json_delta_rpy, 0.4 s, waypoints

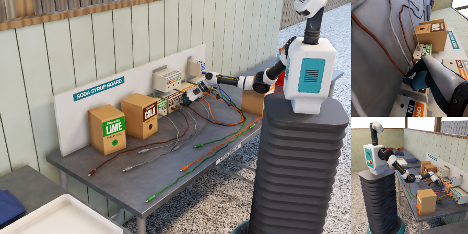R 574 -461 64, 56 -33 -76, 52 86 0, 0, tips 20 37 125, 17 54 126, 6 45 63, -10 42 56, -22 41 51. Base. Camera 319 1708 1053, 13 -89 -44, -99 -15 1

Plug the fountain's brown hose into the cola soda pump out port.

{"arm": {"position": {"x": 11.9, "y": -7.7, "z": 4.3}, "rotation": {"roll": -0.4, "pitch": -0.6, "yaw": -0.1}, "grip": 0.01, "thumb": {"thumb_x": -4.1, "thumb_y": 11.0, "thumb_z": -4.0}, "index": {"index_x": 1.0, "index_y": -12.3, "index_z": -4.1}, "middle": {"middle_x": 0.0, "middle_y": 0.0, "middle_z": 2.0}, "ring": {"ring_x": 0.0, "ring_y": 0.0, "ring_z": 2.0}, "little": {"little_x": 0.0, "little_y": 0.0, "little_z": 2.0}}, "base": {"forward": 0.1, "left": -0.1, "turn_left": 0.0}}
